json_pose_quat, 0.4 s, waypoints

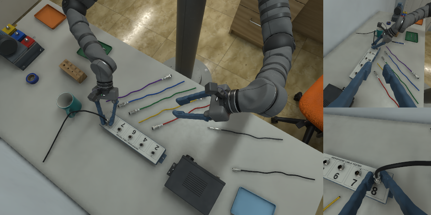R 686 -283 62, 70 2 -72, 5 -100 1, 16. L 651 30 292, 2 -80 -60, -99 8 -14, 30. Camera 869 40 897, -32 -11 -94, -18 98 -5
{"right": {"position": [0.686, -0.283, 0.062], "rotation": [0.003, -0.927, -0.024, -0.375], "gripper": 0.016}, "left": {"position": [0.651, 0.030, 0.292], "rotation": [0.286, 0.582, -0.678, 0.346], "gripper": 0.030}}

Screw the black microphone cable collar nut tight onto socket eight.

{"right": {"position": [0.686, -0.286, 0.063], "rotation": [-0.167, -0.830, 0.407, -0.344], "gripper": 0.011}}
